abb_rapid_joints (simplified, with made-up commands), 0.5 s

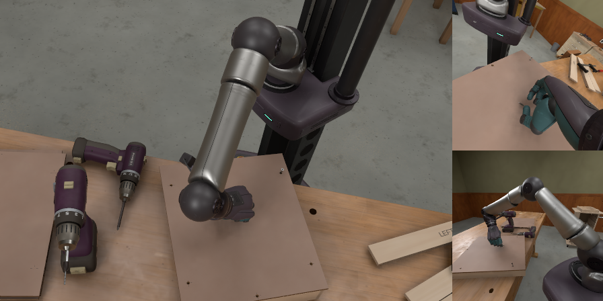R joints -27 52 10 62 10 102 -134, 446 277 69, -3 -20 -98, -99 13 0, 6, tips 17 32 106, 18 62 108, 6 44 75, -10 40 66, -22 39 60. Torso joints 674. Camera 900 699 1071, -44 -44 -78, -80 59 11
MoveAbsJ [-27.3,51.9,9.5,61.5,9.7,101.7,-134.1], v10, fine, tool0;
g_MoveTo 5.7;
Set_thumb [17.5,32.2,106.4];
Set_index [17.9,61.8,107.6];
Set_middle [6.1,44.0,74.7];
Set_ring [-9.7,39.9,66.1];
Set_little [-21.5,39.0,59.6];
Set_torso [674.1];

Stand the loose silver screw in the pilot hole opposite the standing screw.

MoveAbsJ [-27.2,52.7,9.6,62.1,9.5,100.4,-134.4], v30, fine, tool0;
g_MoveTo 5.8;
Set_thumb [17.5,32.0,106.5];
Set_index [17.9,62.1,108.2];
Set_middle [6.1,44.0,74.8];
Set_ring [-9.7,39.9,66.2];
Set_little [-21.4,39.0,59.7];
